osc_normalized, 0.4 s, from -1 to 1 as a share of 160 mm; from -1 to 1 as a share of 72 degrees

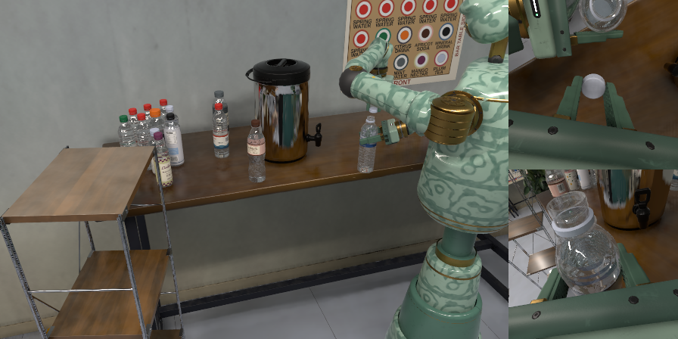R 394 -2 1200, 79 52 -32, 55 -84 0, 56. L 414 -94 1286, 0 -2 -100, 95 32 -1, 29. Base. Camera -331 1273 1839, 63 -62 -47, -71 -70 -3

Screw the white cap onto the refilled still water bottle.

[0.115, -0.403, -0.009, 0.002, 0.001, -0.086, 0.02, -0.052, -0.035, 0.102, 0.013, 0.002, 0.058, 0.64, 0.000, 0.000, 0.000]
